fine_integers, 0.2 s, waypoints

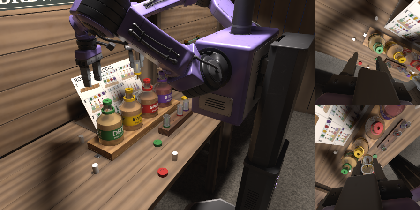R 476 29 346, -1 0 -100, -64 -77 1, 34. L 490 269 346, 0 0 -100, 26 -97 0, 56. Base. Camera -190 795 671, 52 -72 -46, -81 -58 -1
47599,2926,34647,29498,-10606,-109,3375,48985,26858,34611,31145,4093,-26,5611,0,0,0

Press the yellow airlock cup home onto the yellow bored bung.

49810,6433,33232,29547,-10622,-47,18,49024,26846,34577,31141,4094,-38,5611,2,0,-4
